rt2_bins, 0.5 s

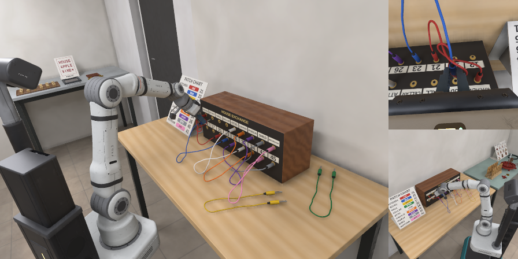R 613 -105 158, 50 -29 -82, 48 88 -1, 13. Base. Camera -424 -698 682, 77 48 -43, 48 -87 -11

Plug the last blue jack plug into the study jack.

0 137 125 130 127 124 128 240 128 128 128
